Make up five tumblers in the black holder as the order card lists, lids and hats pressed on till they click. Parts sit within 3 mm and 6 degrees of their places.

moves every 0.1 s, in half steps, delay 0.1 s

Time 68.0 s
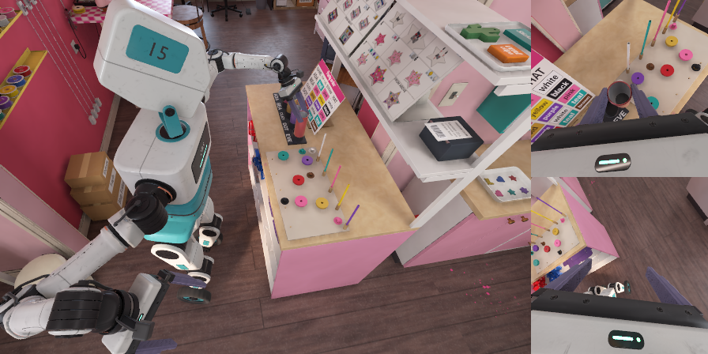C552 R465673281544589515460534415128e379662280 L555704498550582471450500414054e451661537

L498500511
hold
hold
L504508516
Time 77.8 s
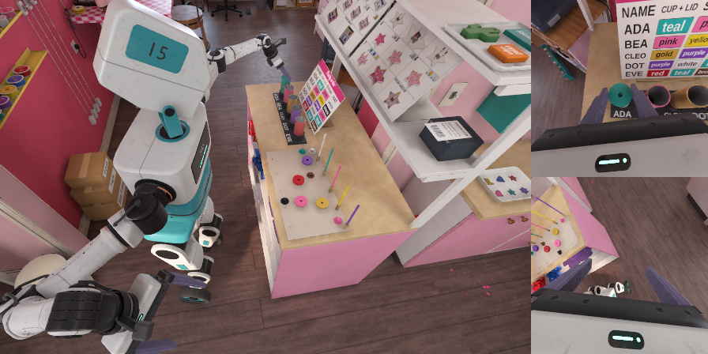C552 R465673281544589515460534415128e379662280 L542717601555582518531500405053e452662537

L500512500
L500520500
L500524500
L500528500
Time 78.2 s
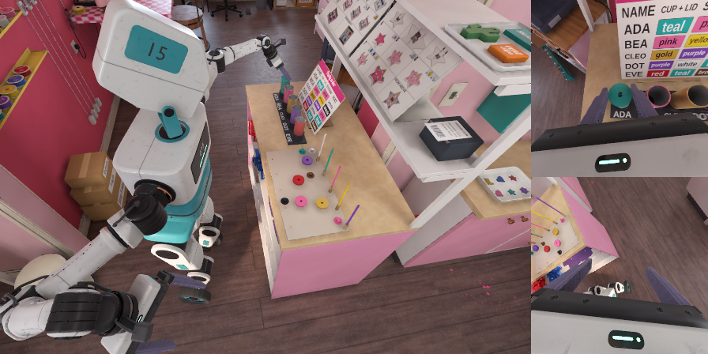C552 R465673281544589515460535415128e379662280 L542717601556581518531500405053e451662537

L500530500
hold
hold
L500516500
L500504500499502506521
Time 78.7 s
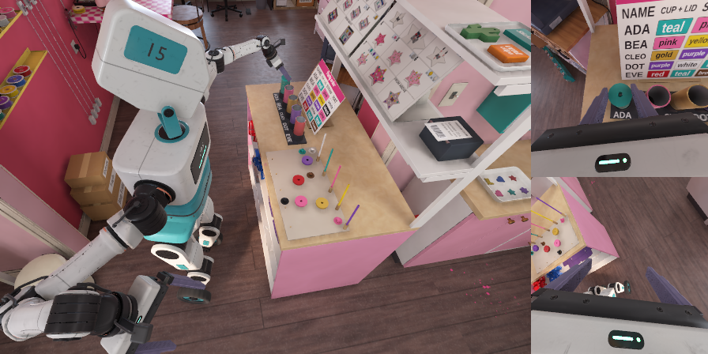C552 R464673281544589516460535415128e379662280 L542717601557580518531500405053e451662537

L500502500
hold
hold
hold
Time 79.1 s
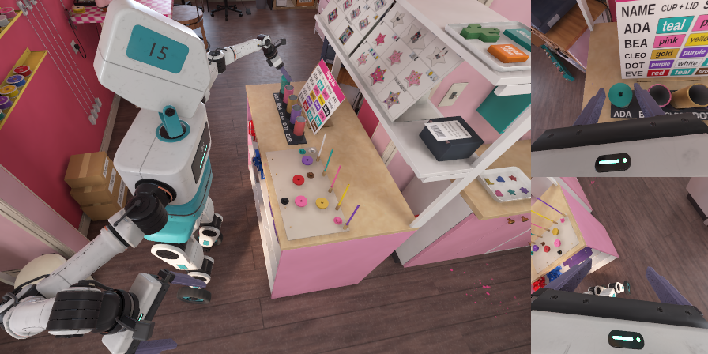C552 R465673281544589515460534415128e379662280 L542717601555582518530500405074e451662537

hold
L498496499
L489472491
L480450479500502500500
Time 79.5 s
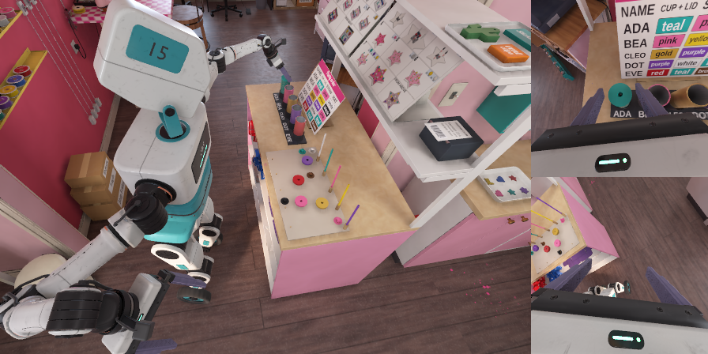C552 R465673281544589515460534415128e379662280 L542716601554582518530500405074e451662537

L477446452500506500500
L481454426498510499500
L484478408498512499500e432484502
L490500397499512502500
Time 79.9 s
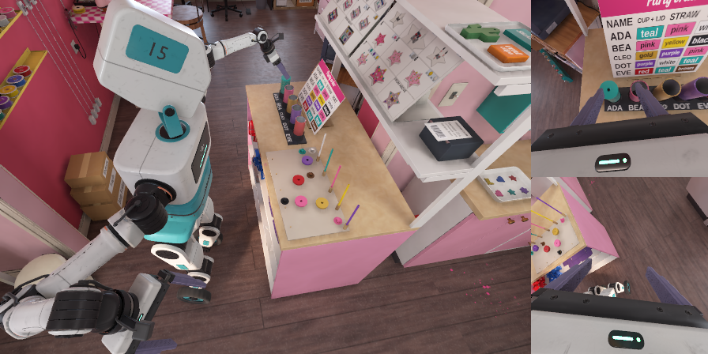C552 R465673281544589515460534415128e379662280 L537705589556582515526500403074e439658538

L495514393499510502500
L498522392497508501500
L500528393498510499500
L501528394498510499500
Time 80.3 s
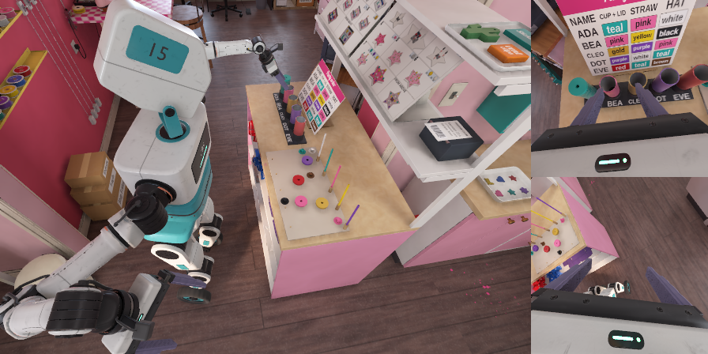C552 R465673281544589515460534415128e380662279 L537708565556582512519501402074e427654537

L503528395497508501500e489500498
L502530397497508501500
L505528396497508501500
L505528396499508502500
